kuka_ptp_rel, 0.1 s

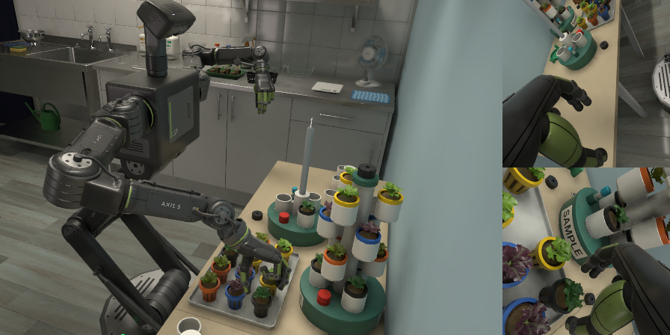R joints 92 75 -112 108 59 -34 10, 494 -354 89, 19 -25 -95, 82 58 1, 63, tips 15 8 124, 24 86 125, 7 86 125, -10 40 66, -22 40 59. L joints 78 121 -69 114 134 -81 -67, 222 448 261, 0 -1 -100, -49 87 -1, 61, tips 15 -8 124, 23 -85 125, 7 -85 125, -10 -40 66, -21 -39 60. Torso joints 382. Base. Camera 649 -1027 734, -26 86 -44, 95 32 6

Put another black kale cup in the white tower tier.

R: PTP_REL {A1 -1.13, A2 -0.37, A3 -0.07, A4 -0.53, A5 -1.31, A6 0.92, A7 0.98}
R: GRIP(63.6)
